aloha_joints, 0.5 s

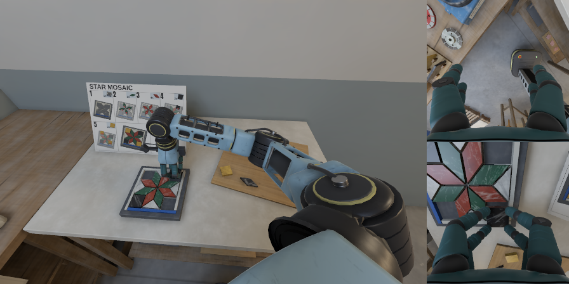R joints 52 35 -53 93 60 -103 87, 499 -184 929, -1 0 -100, 73 -68 -1, 23, tips 18 -20 130, 19 20 130, -19 19 130, -19 -20 130. L joints 25 112 -10 110 -66 98 -75, 353 442 1158, 0 0 -100, 0 -100 0, 112, tips 19 66 131, 19 -66 131, -19 -66 131, -19 66 131. Torso joints 739. Base. Head -40 44. Camera 117 -51 1443, 55 -46 -70, -64 -77 0
[0.440, 1.950, -0.181, 1.920, -1.149, 1.708, -1.311, 1.00, 0.019, 0.066, 0.131, 0.019, -0.066, 0.131, -0.019, -0.066, 0.131, -0.019, 0.066, 0.131, 0.915, 0.619, -0.927, 1.626, 1.056, -1.798, 1.524, 0.21, 0.018, -0.020, 0.130, 0.019, 0.020, 0.130, -0.019, 0.019, 0.130, -0.019, -0.020, 0.130, 0.739, 0.000, 0.000, 0.000, -0.693, 0.769]

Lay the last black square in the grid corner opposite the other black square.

[0.439, 1.949, -0.181, 1.919, -1.149, 1.708, -1.311, 1.00, 0.019, 0.066, 0.131, 0.019, -0.066, 0.131, -0.019, -0.066, 0.131, -0.019, 0.066, 0.131, 0.907, 0.613, -0.933, 1.616, 1.043, -1.777, 1.521, 0.07, 0.018, -0.006, 0.125, 0.019, -0.002, 0.121, -0.019, -0.004, 0.120, -0.019, 0.003, 0.120, 0.739, 0.000, 0.000, 0.000, -0.693, 0.769]
